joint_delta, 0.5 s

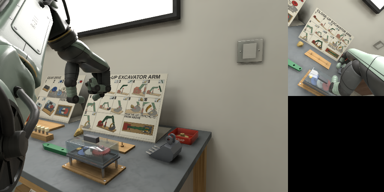R joints -55 -1 130 -28 -101 37, 389 295 197, 2 0 -100, 99 10 2, 16, tips 22 31 129, 23 81 130, 8 53 89, -13 48 79. Torso joints 730. Base. Camera 117 -130 280, 76 64 -14, 64 -77 -3

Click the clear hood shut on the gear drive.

done
